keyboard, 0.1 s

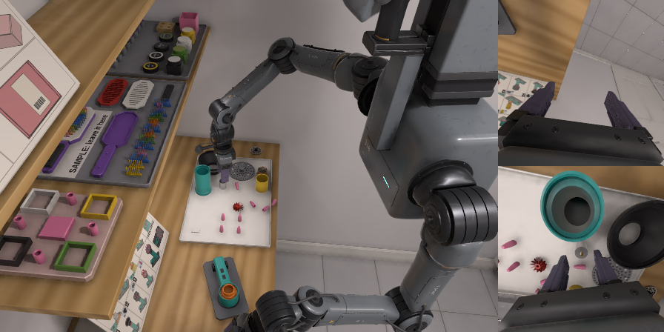R -57 1098 1154, 0 100 -1, -29 1 96, 48. L -10 971 398, -46 88 -12, 13 -6 -99, 94. Base. Camera 1175, 3 67 74, 100 -4 0

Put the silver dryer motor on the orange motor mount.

R> w1
